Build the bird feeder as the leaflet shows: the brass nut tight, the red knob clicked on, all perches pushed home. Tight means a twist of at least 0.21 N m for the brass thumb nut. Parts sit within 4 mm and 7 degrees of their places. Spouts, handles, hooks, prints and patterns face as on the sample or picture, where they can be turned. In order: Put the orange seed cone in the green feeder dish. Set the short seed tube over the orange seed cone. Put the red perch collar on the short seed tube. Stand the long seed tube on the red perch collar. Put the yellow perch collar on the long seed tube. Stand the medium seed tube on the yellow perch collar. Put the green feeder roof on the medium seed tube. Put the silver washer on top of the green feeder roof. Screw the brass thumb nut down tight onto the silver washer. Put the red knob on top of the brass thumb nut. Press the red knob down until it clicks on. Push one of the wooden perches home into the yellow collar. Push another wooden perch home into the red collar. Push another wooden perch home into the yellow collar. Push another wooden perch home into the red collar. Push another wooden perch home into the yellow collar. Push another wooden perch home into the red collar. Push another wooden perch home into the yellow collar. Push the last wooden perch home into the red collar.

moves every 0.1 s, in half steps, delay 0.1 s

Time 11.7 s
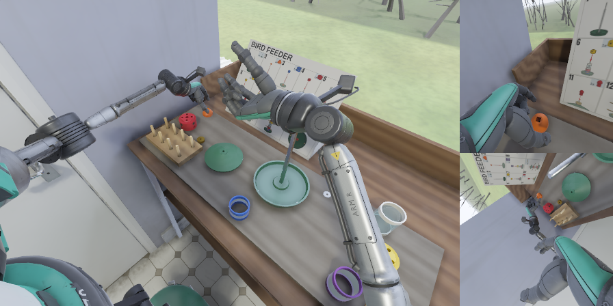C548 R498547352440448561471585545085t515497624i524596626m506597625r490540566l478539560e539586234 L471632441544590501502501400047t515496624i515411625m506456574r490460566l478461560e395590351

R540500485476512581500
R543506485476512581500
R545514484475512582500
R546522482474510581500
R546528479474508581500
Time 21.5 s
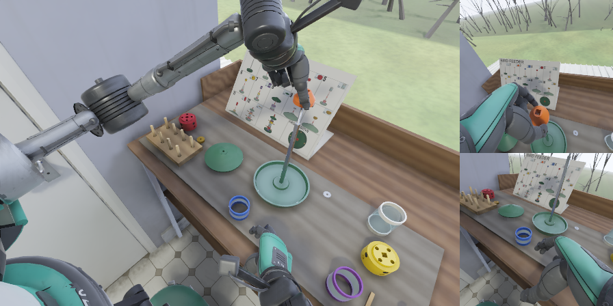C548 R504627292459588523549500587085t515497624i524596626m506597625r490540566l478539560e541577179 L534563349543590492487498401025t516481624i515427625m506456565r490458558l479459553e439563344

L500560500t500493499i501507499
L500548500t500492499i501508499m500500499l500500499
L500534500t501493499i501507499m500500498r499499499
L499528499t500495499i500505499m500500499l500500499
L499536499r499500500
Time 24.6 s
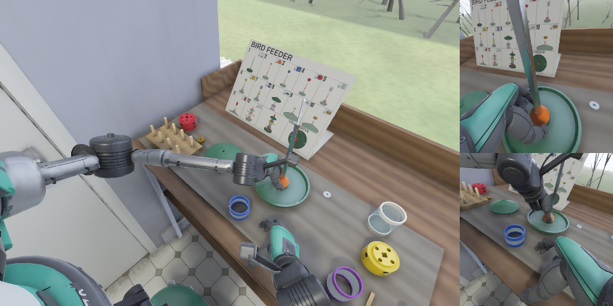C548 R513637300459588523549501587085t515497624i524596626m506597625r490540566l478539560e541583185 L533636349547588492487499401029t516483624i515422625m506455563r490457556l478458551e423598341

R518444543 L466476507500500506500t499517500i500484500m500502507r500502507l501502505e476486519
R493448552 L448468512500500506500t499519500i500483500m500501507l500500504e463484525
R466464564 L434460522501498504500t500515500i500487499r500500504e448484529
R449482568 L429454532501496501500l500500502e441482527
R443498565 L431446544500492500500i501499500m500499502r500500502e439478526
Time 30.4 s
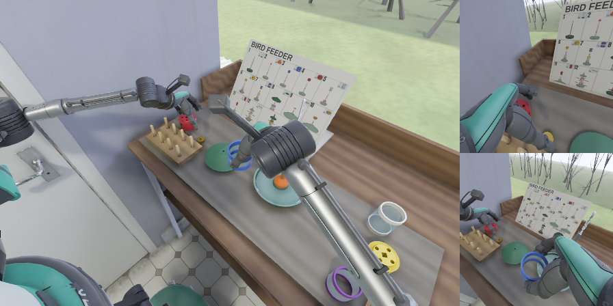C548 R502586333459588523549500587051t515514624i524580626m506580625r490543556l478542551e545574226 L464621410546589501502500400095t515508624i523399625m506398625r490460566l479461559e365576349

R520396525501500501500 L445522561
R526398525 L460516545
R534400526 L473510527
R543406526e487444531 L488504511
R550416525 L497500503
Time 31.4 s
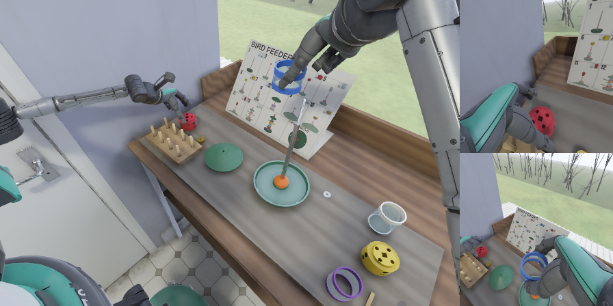C548 R526549346458588523548501588051t515514624i524580626m506580625r490543556l478542551e540553242 L452625422546589501502500400095t515508624i523398625m506398625r490460566l479461559e361575347

R548582502
R527598500
R511606498e513552469
R501610499e510550472
R499612499e505552473
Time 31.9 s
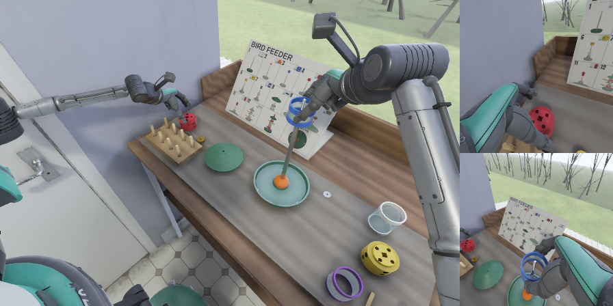C548 R536572347458588523549500587051t515514624i524580626m506580625r490543556l478542551e542564237 L452625422546589501502500400095t515508624i523398625m506398625r490460566l479461559e361575347

R499612499
R500610500
R500612500
R499612499
R499610499e494540487
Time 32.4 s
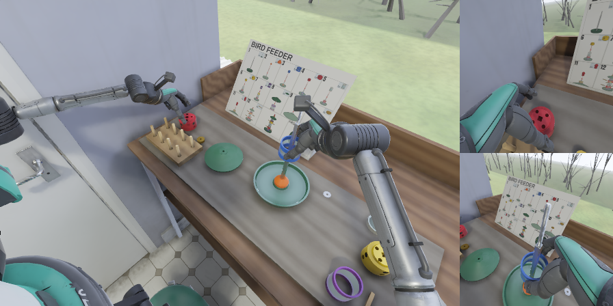C548 R536602347458588523549500587051t515514624i524580626m506580625r490543556l478542551e542578231 L452625422546589501502500400095t515508624i523398625m506398625r490460566l479461559e361575347

R500604500
R501590499
R500574500
R500550500
R499528499
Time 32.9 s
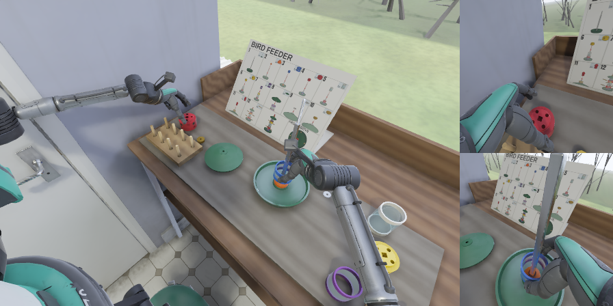C548 R536626347458588523549501587051t515514624i524580626m506580625r490543556l478542551e540588229 L452625422546589501502500400095t515508624i523398625m506398625r490460566l479461559e361575347

R500510500
hold
hold
hold
R499502499499502499500
R499508499
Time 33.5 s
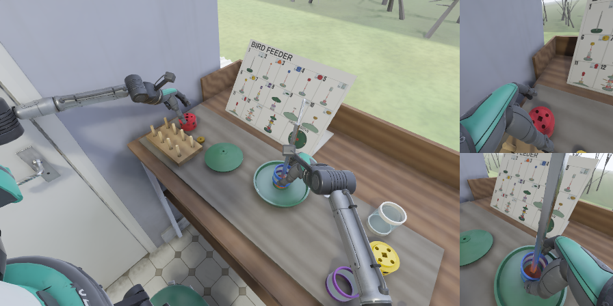C548 R536629347458588523549500587051t515514624i524580626m506580625r490543556l478542551e539589229 L452625422546589501502500400095t515508624i523398625m506398625r490460566l479461559e361575347

R499514499497500497500
R499518499497500497500
R499518499499500496500
R500516500
R500512500
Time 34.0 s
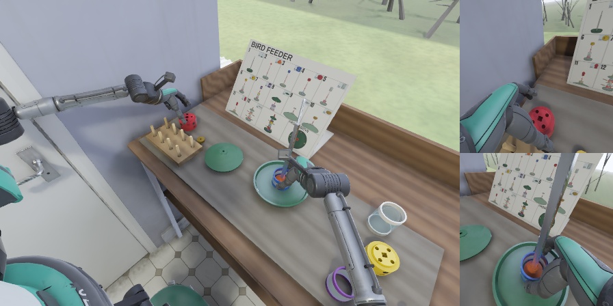C548 R535633347461589522549500587051t515514624i524580626m506580625r490543556l478542551e539590229 L452625422546589501502500400095t515508624i523398625m506398625r490460566l479461559e361575347

R500508500
hold
hold
hold
R501504499500500503500t501512499i499494500m500494499 L500512500t500495500i500506500m500505500
R501504499501500504500t499500500i500500501m500500501 L500526500501498499500
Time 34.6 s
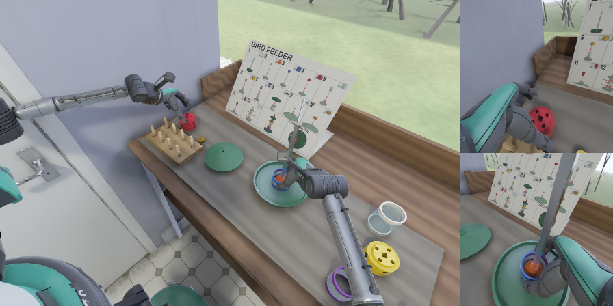C548 R535634347461589522549500587051t516514624i524580626m506580625r490543556l478542551e538591230 L452625422546589501502500400095t515508624i523399625m506398625r490460566l479461559e361575347

R501504499501500504500t500499500i500501500m500501500 L500538500t500495500
R501504499501500504500t500499500i500502500m500502500 L500542500t500496500i500505500m500505500
Rt500498500i500502500m500502500 L501534501t500495500i500505500m500505500
R501500499t500498500i500503500m500503500 L500522500t500495500i500505500m500505500
R504494496t500492500i500507500m500508500r500498504l501498502 L500510500t500495500i500505500m500505500
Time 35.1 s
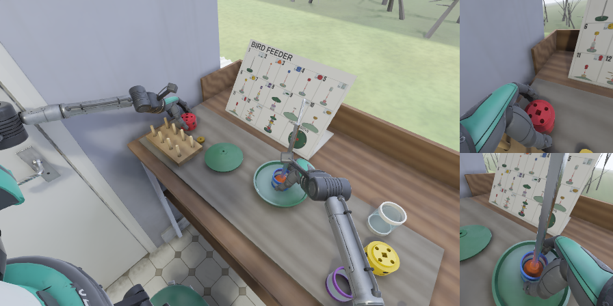C548 R535634347458588523549501587057t516511625i524583626m506583626r490543556l478542551e538592229 L452634422547588502503501400077t515500624i523409625m506407625r490460566l479461559e362578347

R512488492499500499500t499490500i500509500m500509500r500499503l500499502 Lt500496500i500505500m500505500
R525480486499500496500r500498507l500499504 Lt500496500i500505500m500505500
R536472480499500496500i500504499l500499503 Lt500496500i500505500m500505500
R545470475499500496500m500501499r500500504l501497504 Lt500496500i500505500m500505500
R545470475r500500502l501498503 Lt500501500i501500500m500505500
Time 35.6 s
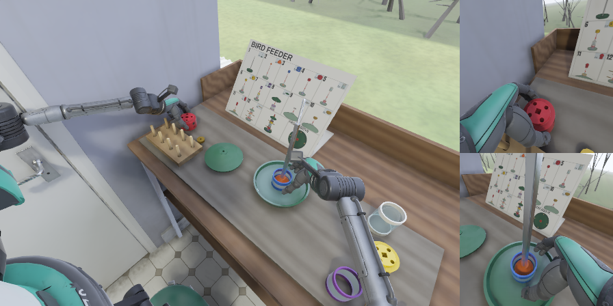C548 R542630343460589523550500587076t515501625i524592626m506592626r490541563l478540555e540590227 L452635422547588502503501400065t515494624i523415625m506414625r490460566l479461559e362578347

R535478479r500500502l501499503 Lt500499500m500501500
R522486485t500501500e508486490 L499500499t501488500i500505500m500504499r500500499l500500499
R512494492r500500502 Lt501476498i499511499m500509498r500500497l500500498
Rr500499501l500500501 Lt502469496i499515499m500514497l500500497
Lr500500497
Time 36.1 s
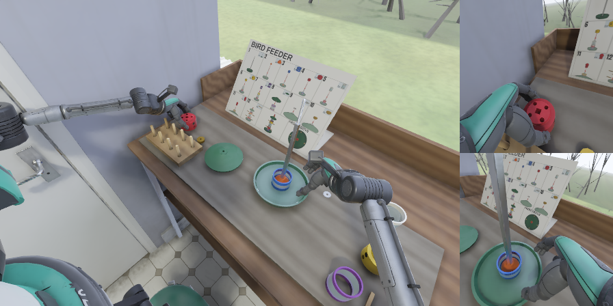C548 R548626339461589522549500587076t515501624i524593625m506592625r490541566l479538558e542586223 L452635422547588502503501400061t515492624i524416625m506416625r490460564l479461558e362578347

Rl500501501 Lt502469495i499517498m500516497r500500497l501499497
R500498500t500497500i500503500m500503500 L500498500r500500497
R509498495t500495500i500504500m500505500 L501492499r500500497l501499498
R522494488500504500500t500496500 L504482499r500500497l500500498
R542492475500508500500 L513466494
R560488465500510500500 L526448487500502500500r500499497l500500498
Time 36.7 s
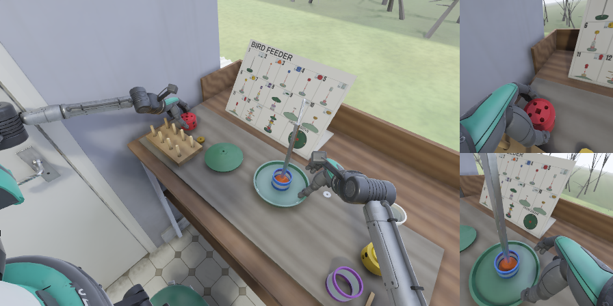C548 R550625338461589523550500586084t515497624i524596625m507596625r490540566l479539560e542586222 L452634422547589502503501400060t515492625i525417625m506416625r490460560l479460554e362578347

R577486454501510501500 L542432478
R589484449501512501500 L555422471500502500500
R593484448501514501500 L563418465500502500500r499499499l500499499e532494517
R593484448499514501500 L564418463500504500500
R590482448499514501500 L564420460
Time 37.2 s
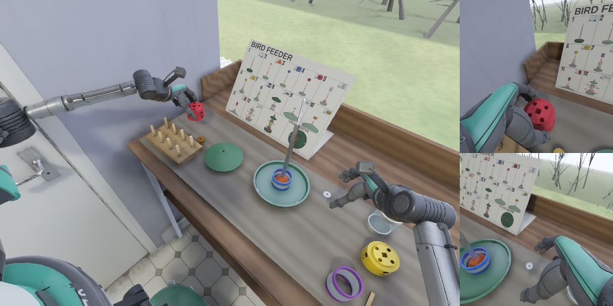C548 R571622327463589527559500581085t515497624i524596625m507597625r490540566l479539560e544584215 L464617416547588502502501400060t515492625i525417625m506416625r490459557l479460552e366576350

R589482449501514501500e506482483 L564422458r500498499l500499499
R581484453503512500500 L566422456500502500500
R571486459500510500500 L566424453500504500500
R549492471500508500500 L564428452
R531494483500506500500 L563428451500502500500
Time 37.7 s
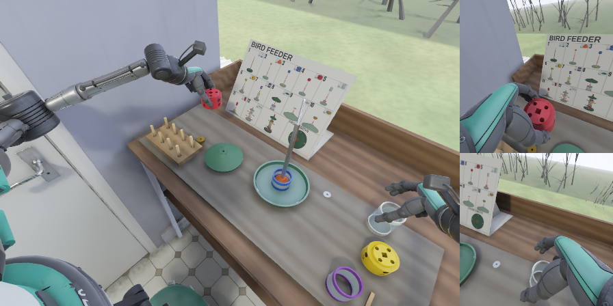C548 R593618315465588532568501574085t515497624i524596625m507597625r490540566l479539560e546580212 L481597405547588500500500400060t515492625i525417625m506416625r490457556l478458551e379576354

R515496492 L563430448500502500500
L566430445500504500500e570480509
L566432442e573472506
L565432441500502500500
L565434441500502500500
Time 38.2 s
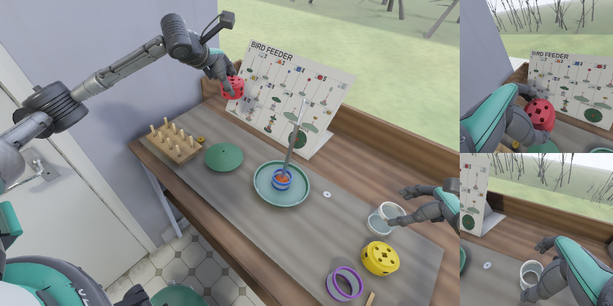C548 R597617312466588533570501572085t515497624i524596625m507597625r490540566l479539560e546580212 L499578391547588499497500400060t515492625i525417625m506416625r490457556l478458550e398572357

L564434439500504500500
L564438436
L562440435
L563442432500502500500e573460476
L563446429e569456472
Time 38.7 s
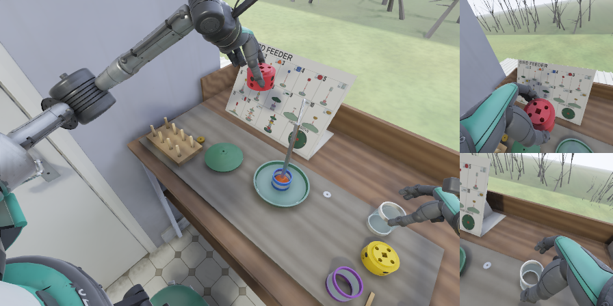C548 R597617312466588533570501572085t515497624i524596625m507597625r490540566l479539560e546580212 L516562375546589497495500400060t515492625i525417625m506416625r490457556l478458550e419564354

L560456426501504499500e567460469
L556466425e560466467
L546480428
L534492436499502499500
L519506456
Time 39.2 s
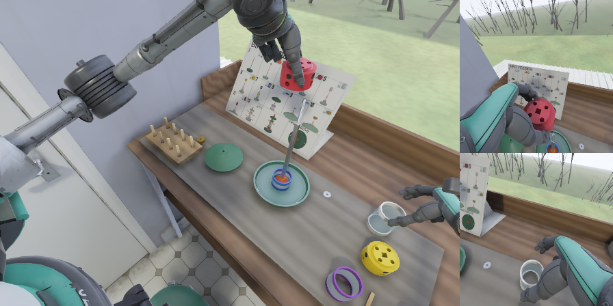C548 R597617312466588533570501572085t515497624i524596625m507597625r490540566l479539560e546580212 L531552355547588497493500400060t515492625i525417625m506416625r490457556l478458550e435554346

L508508473
L501506489
L499502496
hold
hold
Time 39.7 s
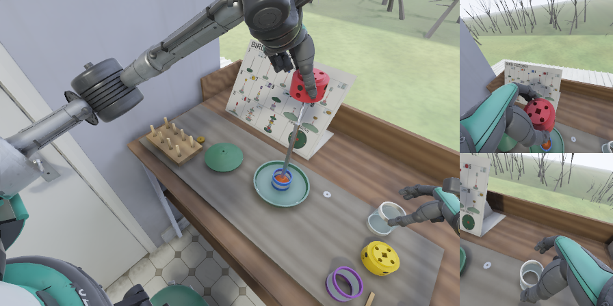C548 R597617313466588533570501572085t515497624i524596625m507597625r490540566l479539560e546580212 L534553349547588496492500400060t515492625i525417625m506416625r490457556l478458550e439555344

L500504497
L500514497
L500532497500500503500
L499550499
L499562499
L499566499
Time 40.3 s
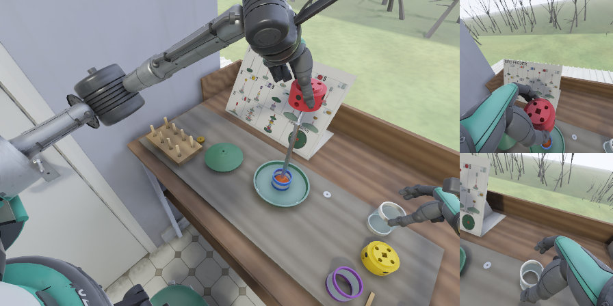C548 R597617312466588533570501572085t515497624i524596625m507597625r490540566l479539560e546580212 L534559348546589496492499400060t515492625i525417625m506416625r490457556l478458550e438558344

L499554499
L500538500
L500532500e491512505
L499540499
L499572499
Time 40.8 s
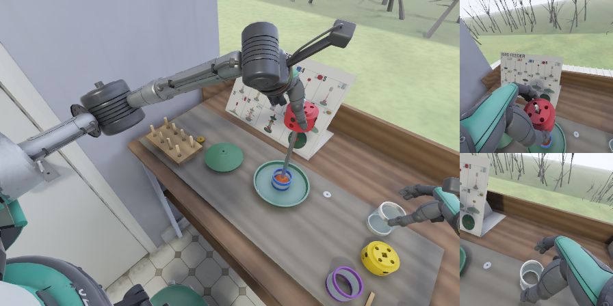C548 R597617312466588533570501572085t515497624i524596625m507597625r490540566l479539560e546580212 L534572348546589496492500400060t516492625i525417625m507417625r490457556l478458550e435566346

L501610501
L504634502
L506620500t501475496i497521498m500506499e480550499
L500608500t504475494i498522497m500508499e480542499
L499602499e482542495
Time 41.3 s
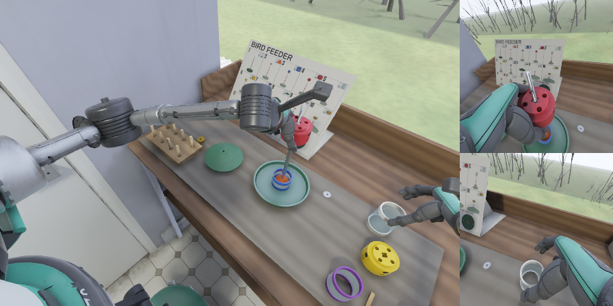C548 R597617313466588533570501572085t515497624i524596625m507597625r490540566l479539560e546580212 L534596348545589496493500400041t514481623i524419625m506431622r490457556l478458550e431577347

L499604499e485544492
R500500500 L500596500i498519498m500502500e488538492
L500576500
L499548499
L499524499t505475494
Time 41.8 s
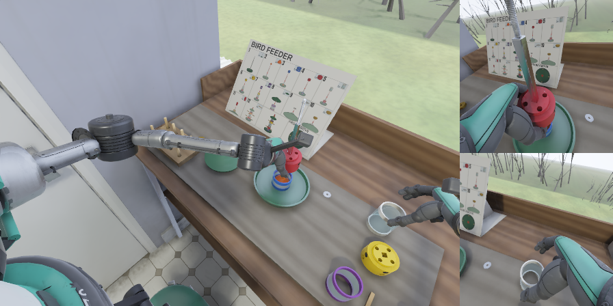C548 R597617312466588533570501572085t515497624i524596625m507597625r490540566l479539560e546580212 L534621348545589497493500400038t515481623i525420625m506436622r490457556l478458550e427587345

L499514499
L501506499
hold
Lt506475494
hold
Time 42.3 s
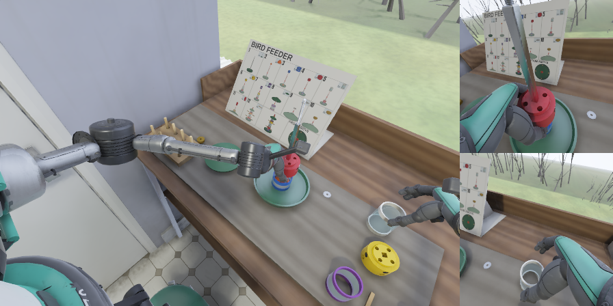C548 R597617312466588533570501572085t515497624i524596625m507597625r490540566l479539560e546580212 L534625348545589497493500400038t516481623i525420625m506436623r490457556l478458550e427589344

hold
Lt503487498i498510499m500501499
L501500499t499500500i500501500m500499500
L501502499t499501500i500499500
L499504499t500501500i501499500m500498500
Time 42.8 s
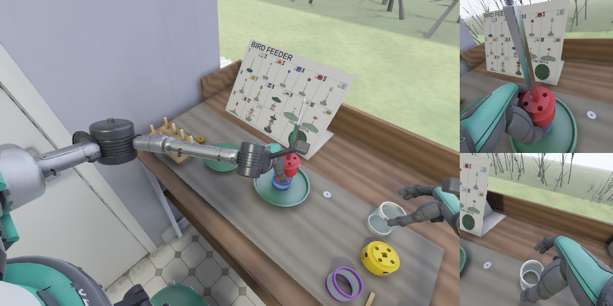C548 R597617312466588533570501572085t515497624i524596625m507597625r490540566l479539560e546580212 L534625348546589497493500400040t516482624i525419625m506436622r490457556l478458550e427589344

L499504499t501500500i500499500m500498500
L500504500t501501500i500499500m500497500
L500504500t500508501i499493501m500486502r500502504l500501503
L500504500t500511500i499491500m500483502r500501504
L499504499i498491500m500485502r500502507l501502506
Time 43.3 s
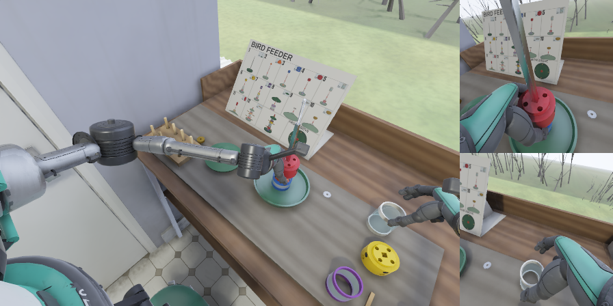C548 R597617312466588533570501572085t515497624i524596625m507597625r490540566l479539560e546580212 L534626348546589497492500400049t516486624i525415625m506430623r490457556l478459551e427590344

L500504500t500503500i499498500m500491501r500500504l500501503
L500502500t499499500i500503500m500495500r500500504
L500502500i500506500m500497500r500500502l500500502
Li500506500r500500502
hold
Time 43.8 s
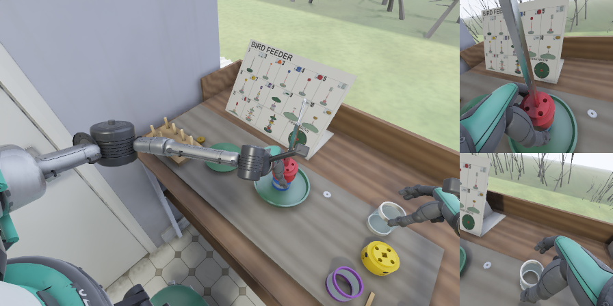C548 R597617312466588533570501572085t515497624i524596625m507597625r490540566l479539560e546580212 L534627348545589497492500400066t515493624i524411625m506413625r490459564l478460556e427590344

Lm500501500r500501501l500500502
Li500503500r500501501
Lr500501501
Li500503500m500501500l501500501
L499498499i500503500
L497496497i500504500
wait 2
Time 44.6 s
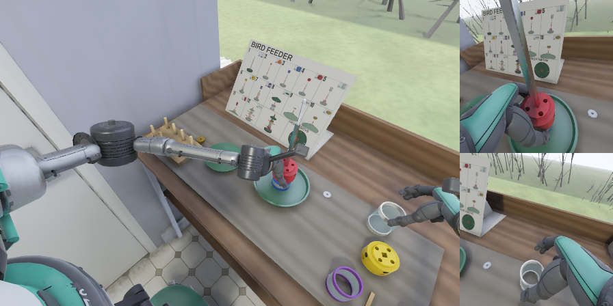C548 R597617313466588533570501572085t515497624i524596625m507597625r490540566l479539560e546580212 L534627348545589497493500400065t515493624i524413625m506413625r490460566l479461560e427590344

L499500499
L499504499m500501500
L499508499i499505500
L499512499
L500512500i499505501
L500508500
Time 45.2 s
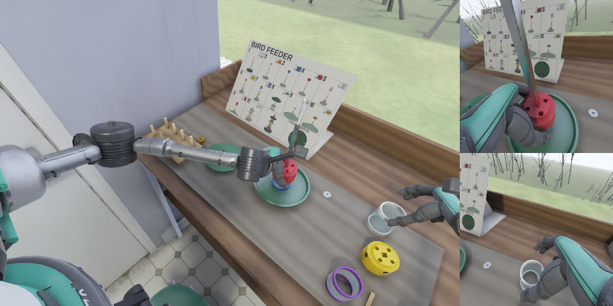C548 R597617312466588533570501572085t515497624i524596625m507597625r490540566l479539560e546580212 L534629349545589497493500400064t515493624i524413625m506414625r490460566l479461560e427591344

hold
L499500499
Lt501499501
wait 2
Lt500493500i499502500m500503500
R499500499t500502500i500496500m500497500 Lt500491500m500504500r500500499l500500499
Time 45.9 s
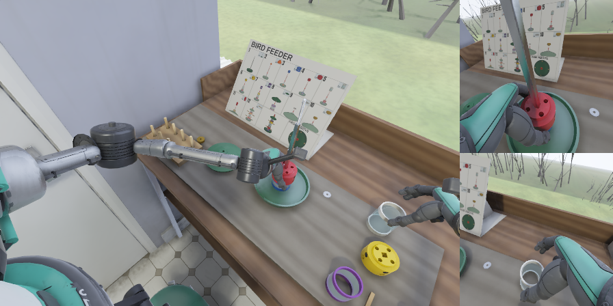C548 R597617312466588533570501572085t515497624i524596625m507597625r490540566l479539560e546580212 L534630349545589497492500400064t515493625i524414626m506414625r490460566l479461560e427591344

R499510499t500505500i500494500m500494500 L499500499500500497500t500498500i500501500m500501500
R500522500i500494500 L499500499499500496500t500502500i501500500m500498500r500500501l500500501
R500534500501500499500t500504500i500494500m500495500 L499500501499500496500t500504500i500499500m500498500r500500501l500500501
R500538500t500504500i500494500m500495500 L499500501499500496500t500504500i500499500m500497500
R499534499t500504500i500494500m500495500 L499498499t500504500i500498500m500497500
